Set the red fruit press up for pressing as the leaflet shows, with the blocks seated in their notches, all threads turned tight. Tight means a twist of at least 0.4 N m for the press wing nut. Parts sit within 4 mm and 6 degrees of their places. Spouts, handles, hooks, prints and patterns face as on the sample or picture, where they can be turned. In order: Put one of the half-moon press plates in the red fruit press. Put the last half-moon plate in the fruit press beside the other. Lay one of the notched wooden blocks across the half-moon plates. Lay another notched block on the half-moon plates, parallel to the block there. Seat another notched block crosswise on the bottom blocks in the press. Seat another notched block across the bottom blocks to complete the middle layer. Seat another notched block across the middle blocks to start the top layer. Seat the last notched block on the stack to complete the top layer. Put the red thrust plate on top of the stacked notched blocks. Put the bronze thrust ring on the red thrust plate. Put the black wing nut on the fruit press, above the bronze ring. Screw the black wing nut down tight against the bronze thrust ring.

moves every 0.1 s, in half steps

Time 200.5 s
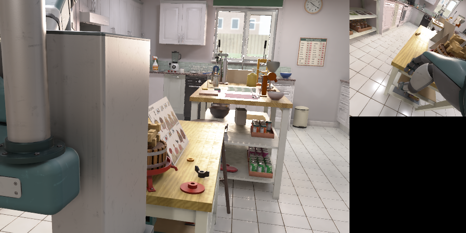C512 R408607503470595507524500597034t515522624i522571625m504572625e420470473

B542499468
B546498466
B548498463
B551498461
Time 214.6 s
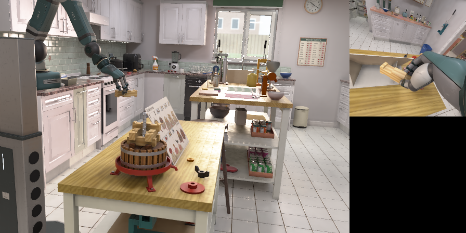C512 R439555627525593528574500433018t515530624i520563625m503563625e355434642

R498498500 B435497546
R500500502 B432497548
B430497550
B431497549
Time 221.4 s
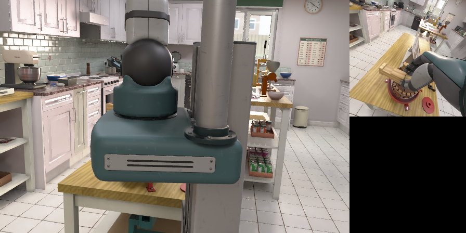C512 R462555535463592511529500596018t514529624i522563625m504563625e484434454

B438499522
B442499521
Rt503523492 B447499519
B454499517
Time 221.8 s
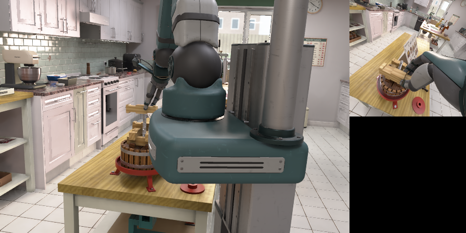C512 R480555534463592508523500597018t514529624i522563625m504563625e507434454

B461499514
B469500510
B476500507
B484500506
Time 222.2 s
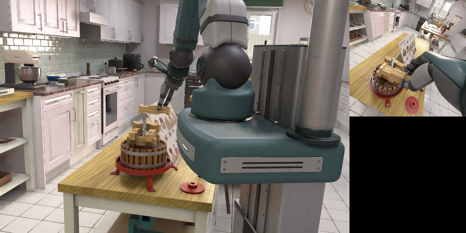C512 R490555534463592507520500598018t514529624i522563625m504563625e520434455

B492500505
hold
hold
hold
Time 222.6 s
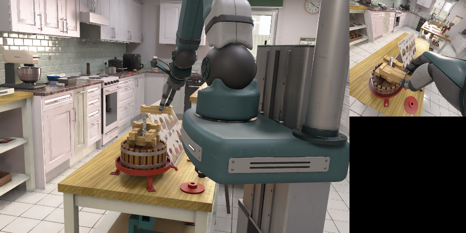C512 R491555534463592507519500598018t514529624i522563625m504563625e522434455

Rt504523492
hold
hold
hold
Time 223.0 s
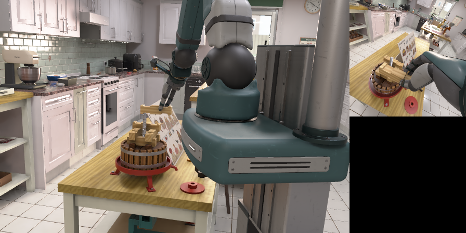C512 R491555534463592507519500598018t515529624i522563625m504563625e522434455

hold
hold
R495506506
R488512514501500503500
R478522525
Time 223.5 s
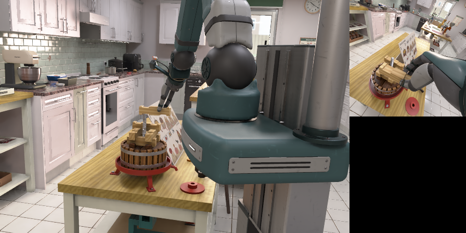C512 R489557536462592507519500598018t515529624i522563625m504563625e521435457

R471530535503498504500
R464540540503498504500
R462546544502500505500
R463548542502500505500
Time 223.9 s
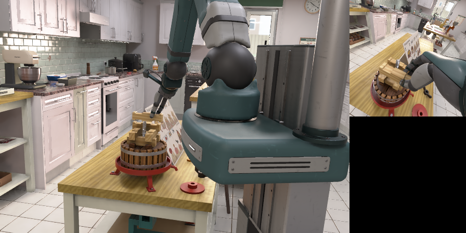C512 R482565545459591508518500598018t515529624i522563625m504563625e516441469

R468546536
R477538524501498503500
R486528515t505523492
R491518509
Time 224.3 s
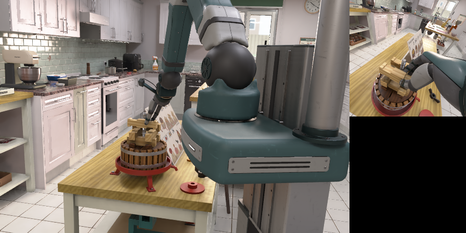C512 R477573550458590508517500598018t516529624i522563625m504562625e512449477

R495512504502500501500
hold
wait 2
R500500500
Rt502522492
